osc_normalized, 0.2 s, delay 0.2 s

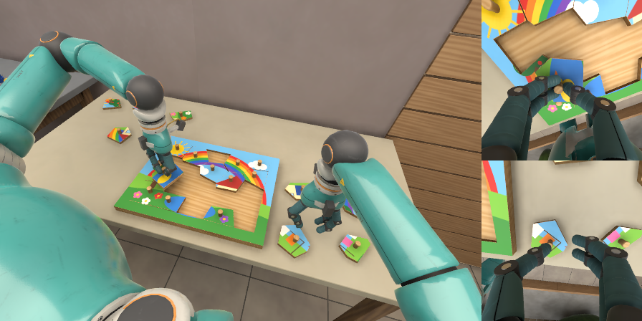R 476 -320 830, 0 -2 -100, 54 -84 1, 30, tips 0 -24 145, 12 23 147, -12 23 147. L 387 77 836, 0 0 -100, -18 -98 0, 3, tips 0 10 145, 12 -10 146, -12 -10 147. Base. Camera 124 -325 1325, 61 37 -70, 57 -82 6

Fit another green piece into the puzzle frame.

[0.098, -0.227, -0.006, 0.006, 0.006, -0.065, 0.52, 0.000, 0.000, 0.000, 0.000, 0.000, 0.000, 0.000, 0.000, 0.000, -0.013, -0.174, 0.001, -0.008, -0.005, -0.444, 0.98, 0.000, 0.000, 0.000, 0.000, 0.000, 0.000, 0.000, 0.000, 0.000, 0.000, 0.000, 0.000]
